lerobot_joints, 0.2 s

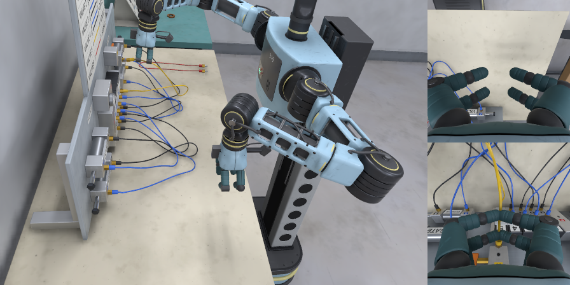R joints 102 45 -92 97 94 -91 -38, 516 -191 213, 12 0 -99, 1 100 0, 0, tips 19 -4 109, 19 6 108, -19 5 109, -19 -4 108. L joints 95 105 -82 137 99 -100 -58, 295 373 191, 0 0 -100, 1 100 0, 28, tips 19 22 109, 19 -22 109, -19 -22 109, -19 22 109. Torso joints 685. Base. Camera 475 963 842, -17 -74 -65, -99 13 11
{"right_j1.pos": 102.4, "right_j2.pos": 45.4, "right_j3.pos": -92.0, "right_j4.pos": 96.9, "right_j5.pos": 93.7, "right_j6.pos": -91.2, "right_j7.pos": -38.0, "right_grip.pos": 0, "right_thumb_x.pos": 18.6, "right_thumb_y.pos": -3.7, "right_thumb_z.pos": 109.3, "right_index_x.pos": 18.6, "right_index_y.pos": 6.4, "right_index_z.pos": 108.3, "right_middle_x.pos": -18.6, "right_middle_y.pos": 5.1, "right_middle_z.pos": 108.8, "right_ring_x.pos": -18.6, "right_ring_y.pos": -4.5, "right_ring_z.pos": 108.5, "left_j1.pos": 95.4, "left_j2.pos": 105.0, "left_j3.pos": -81.6, "left_j4.pos": 136.6, "left_j5.pos": 98.9, "left_j6.pos": -100.4, "left_j7.pos": -58.4, "left_grip.pos": 25, "left_thumb_x.pos": 18.6, "left_thumb_y.pos": 22.2, "left_thumb_z.pos": 108.7, "left_index_x.pos": 18.6, "left_index_y.pos": -22.2, "left_index_z.pos": 109.2, "left_middle_x.pos": -18.6, "left_middle_y.pos": -22.1, "left_middle_z.pos": 109.0, "left_ring_x.pos": -18.6, "left_ring_y.pos": 22.4, "left_ring_z.pos": 109.3, "t1.pos": 685.4, "forward.pos": 0.0, "left.pos": 0.0, "turn_left.pos": 0.0}

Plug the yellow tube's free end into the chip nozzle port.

{"right_j1.pos": 102.4, "right_j2.pos": 45.6, "right_j3.pos": -92.0, "right_j4.pos": 96.8, "right_j5.pos": 93.7, "right_j6.pos": -91.2, "right_j7.pos": -38.2, "right_grip.pos": 0, "right_thumb_x.pos": 18.6, "right_thumb_y.pos": 10.9, "right_thumb_z.pos": 94.6, "right_index_x.pos": 18.6, "right_index_y.pos": -14.2, "right_index_z.pos": 86.8, "right_middle_x.pos": -18.6, "right_middle_y.pos": -15.5, "right_middle_z.pos": 86.0, "right_ring_x.pos": -18.6, "right_ring_y.pos": 15.7, "right_ring_z.pos": 86.1, "left_j1.pos": 95.4, "left_j2.pos": 105.1, "left_j3.pos": -81.6, "left_j4.pos": 136.6, "left_j5.pos": 98.9, "left_j6.pos": -100.4, "left_j7.pos": -58.4, "left_grip.pos": 25, "left_thumb_x.pos": 18.6, "left_thumb_y.pos": 21.9, "left_thumb_z.pos": 109.0, "left_index_x.pos": 18.6, "left_index_y.pos": -22.5, "left_index_z.pos": 108.9, "left_middle_x.pos": -18.6, "left_middle_y.pos": -22.0, "left_middle_z.pos": 109.0, "left_ring_x.pos": -18.6, "left_ring_y.pos": 22.3, "left_ring_z.pos": 109.3, "t1.pos": 685.4, "forward.pos": -0.2, "left.pos": 0.0, "turn_left.pos": 0.0}
